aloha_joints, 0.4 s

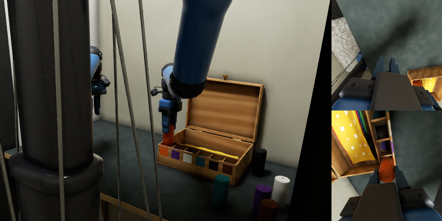R joints -37 27 66 0 -92 127, 494 93 154, 1 0 -100, -100 1 -1, 43. L joints 29 -5 117 0 -112 38, 354 366 203, 0 0 -100, 92 -39 0, 18. Torso joints 844. Base. Camera -446 -421 527, 84 47 -27, 50 -86 4
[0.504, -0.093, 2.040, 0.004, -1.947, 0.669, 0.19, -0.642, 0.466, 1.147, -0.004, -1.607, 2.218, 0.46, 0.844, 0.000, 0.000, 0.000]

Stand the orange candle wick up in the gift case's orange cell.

[0.505, -0.093, 2.040, 0.004, -1.947, 0.669, 0.19, -0.643, 0.468, 1.112, -0.004, -1.575, 2.219, 0.37, 0.844, 0.000, 0.000, 0.000]
